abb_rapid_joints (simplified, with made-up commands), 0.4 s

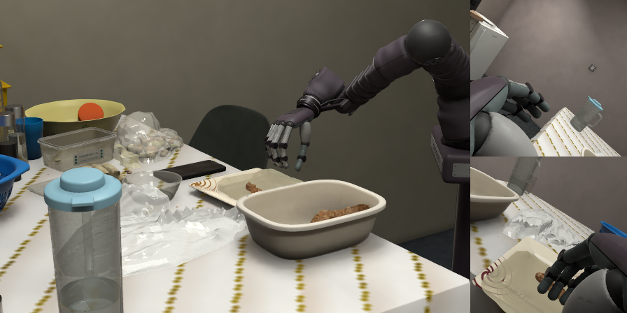R joints 3 62 -92 143 -43 -94 59, 294 -605 873, 37 -8 -93, 71 -62 34, 33, tips 15 18 140, 21 66 141, 4 67 141, -12 67 136, -27 70 121. L joints -3 12 -10 116 93 54 -57, 534 39 1111, -2 -98 -21, -99 4 -13, 114, tips 15 24 137, 21 -109 141, 4 -109 141, -13 -110 136, -28 -111 118. Torso joints 474. Camera 2137 -490 1443, -95 -13 -29, -13 99 -1
T_ROB_R: MoveAbsJ [2.6,61.8,-91.9,142.8,-43.0,-93.8,59.2], v10, fine, tool0;
T_ROB_R: g_MoveTo 33.4;
T_ROB_R: Set_thumb [15.2,17.9,139.7];
T_ROB_R: Set_index [20.8,66.0,141.0];
T_ROB_R: Set_middle [3.8,66.5,140.5];
T_ROB_R: Set_ring [-12.2,66.9,135.8];
T_ROB_R: Set_little [-27.4,69.6,120.7];
T_ROB_L: MoveAbsJ [-3.4,11.8,-10.5,115.8,92.6,53.7,-57.0], v10, fine, tool0;
T_ROB_L: g_MoveTo 114.2;
T_ROB_L: Set_thumb [15.0,24.4,137.4];
T_ROB_L: Set_index [21.1,-109.3,140.6];
T_ROB_L: Set_middle [4.0,-109.3,140.5];
T_ROB_L: Set_ring [-12.6,-110.0,135.9];
T_ROB_L: Set_little [-28.0,-111.1,118.1];
Set_torso [474.3];

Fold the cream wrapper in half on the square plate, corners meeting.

T_ROB_R: MoveAbsJ [12.9,67.3,-73.3,146.5,-16.4,-114.3,45.3], v200, fine, tool0;
T_ROB_R: Set_thumb [15.3,17.7,139.7];
T_ROB_R: Set_little [-27.4,69.7,120.7];
T_ROB_L: MoveAbsJ [-3.4,11.8,-10.5,115.8,92.6,53.7,-57.1], v10, fine, tool0;
